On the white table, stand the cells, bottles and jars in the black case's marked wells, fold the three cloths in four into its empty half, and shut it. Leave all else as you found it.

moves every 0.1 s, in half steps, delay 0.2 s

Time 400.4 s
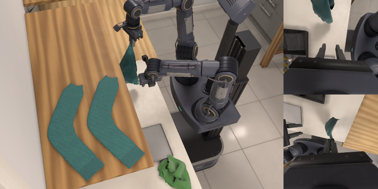C556 R494776518499600498444501583002e557736562 L515808480489595530595500532033e597736449

R497494495500534500500e500498481 L502506494504500501500
R499496496500534500500 L502506494
R499496496502536501500 L500504494502500501500
R497496495503536499500 L500504494502500501500
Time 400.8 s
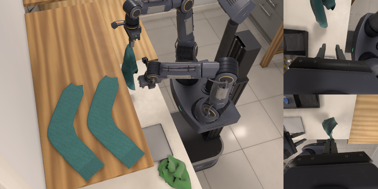C556 R494775516499600498468501595002e558736559 L515810479489594533595500532033e597736447

R497496495501534498500 L502506494504500501500
R497496495500532500500 L502506494504500501500
R499494496500532500500 L502504494
R499494496500534500500 L502504494502500501500
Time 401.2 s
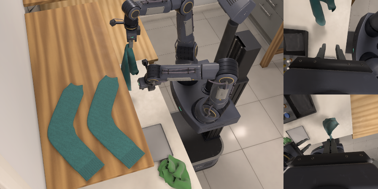C556 R493774515500600499493501600002e557736556 L515811477488593535595500532033e597736447

R497496495500534500500 L500506494504500501503
R497496495500534500500 L500506494504500501500
R497496495500534500500 L502506494
R499496497500536500500 L502504494504500501500
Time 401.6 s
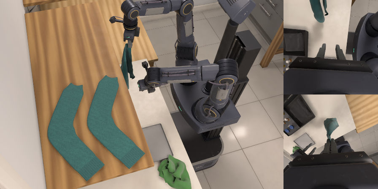C556 R492774514500600500519500598002e556736553 L514812476488592537595500532035e596736446

R499496497500534500500 L502504494
R499496496500530500500 L501504496501500503500
R499496496500526500500 L501504496501500503500
R499496497500520500500 L501502496502500501500
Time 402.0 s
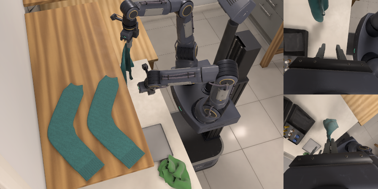C556 R491773513500600500543500591002e556737551 L514814475487591539595500532036e597736445

R500498500500512500500
R502498501500506500500
L502500501
R502498501
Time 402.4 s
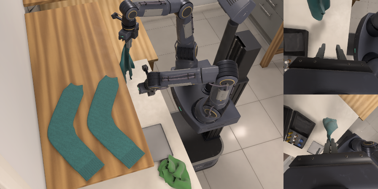C556 R490773513500600500552500585002e556737550 L514814474487591540595500532036e596736445

hold
hold
hold
hold
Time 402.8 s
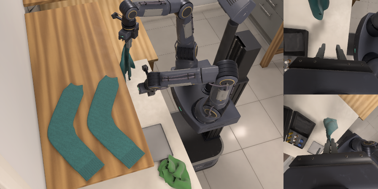C556 R490773513500600500552500585002e556737550 L514814474487591540595500532036e596736445

R503498503
hold
hold
hold
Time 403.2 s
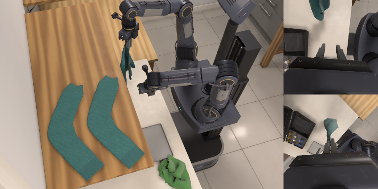C556 R490773513500600500552500586002e556737550 L514814474487591540595500532036e596736445

hold
hold
hold
hold
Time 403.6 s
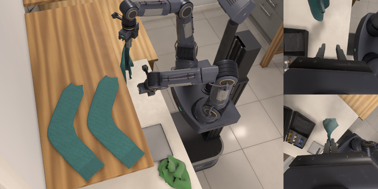C556 R491773513500600500552500586002e556737550 L514814474487591540595500532036e596736445

hold
hold
hold
hold
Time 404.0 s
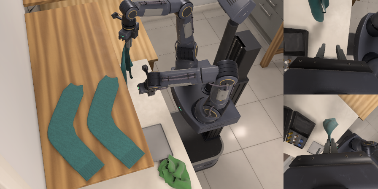C556 R490773513500600500552500586002e556737550 L514814474487591540595500532036e596736445

hold
hold
hold
hold
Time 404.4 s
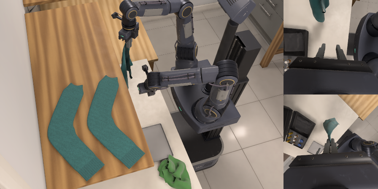C556 R491773513500600500552500586002e556737550 L514814474487591540595500532036e596736445

hold
hold
hold
hold
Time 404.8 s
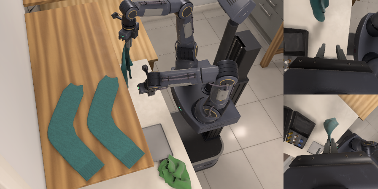C556 R491773513500600500552500586002e556737550 L514814474487591540595500532036e596736445

hold
hold
hold
hold
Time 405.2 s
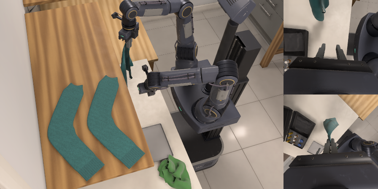C556 R491773513500600500552500586002e556737550 L514814474487591540595500532036e596736445

hold
hold
hold
hold
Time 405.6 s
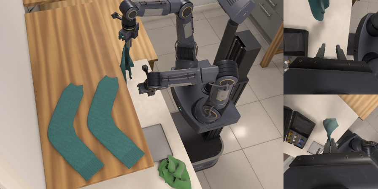C556 R491773513500600500552500586002e556737550 L514814474487591540595500532036e596736445

hold
hold
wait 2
R502500501500510500500
R502502501500520500500
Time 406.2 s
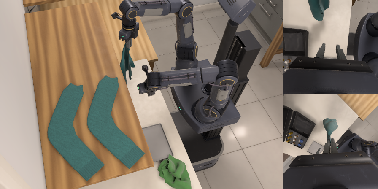C556 R491773513500600500552500586002e556737550 L514814474487591540595500532036e596736445

R502504501500524500500
R502502501500522500500
R502502501500522500500
R502502501500522500500
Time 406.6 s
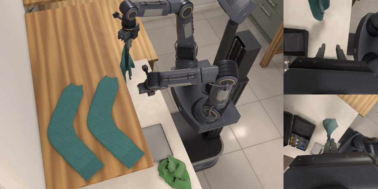C556 R490773513500600500563500578002e556737549 L514814474487591540595500532036e596736445

R504506501500520500500
R504510501500516500500
R502518501500510500500
R502526501
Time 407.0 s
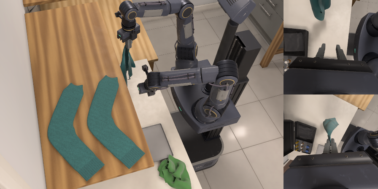C556 R491775513500600500574500567002e557736549 L514814474487591540595500532036e596736445

R502528501
R502528501
R502530501e508498501
R504528501
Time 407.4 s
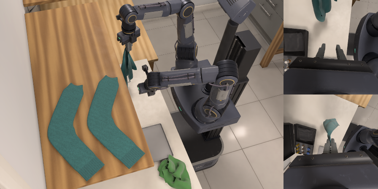C556 R490780513501600500576499565002e557736551 L514814474487591540595500532036e596736445

R504516499
R502504501
hold
hold
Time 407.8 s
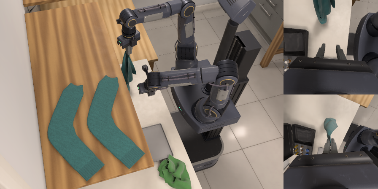C556 R491785513501600500576499565002e558736551 L514814474487591540595500532036e596736445

hold
L504500501502500501500
L505508504505504497500
L509518510512508496500
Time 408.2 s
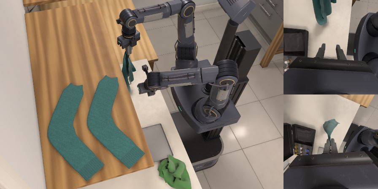C556 R490785513501600500576499565002e558736551 L514814474487591540595500532036e596736445

L511528516519510494500
L514536520527512494500
L513540523535512495500
L511540525542510499500
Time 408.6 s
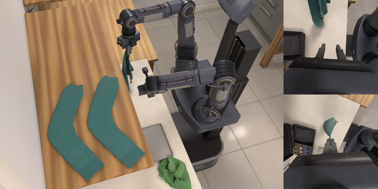C556 R490785513501600500576500565002e558736551 L516819476493586550596493526036e591737444

L506534521547506505500
L497528514547500510500
L487522506546492513500
L482518498544486519500
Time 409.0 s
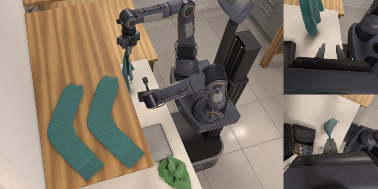C556 R490785513500600500576500565002e558736551 L517827481496566575598488516036e580741439

L479514489537482521500
L476512483532478519500
L477510480526478517500
L483506482516482514500
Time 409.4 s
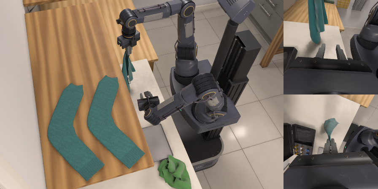C556 R490785513501600500576500565002e558736551 L513831480480539590597495524036e572748431

L490504486509488510500e493516477
hold
L500500500
hold
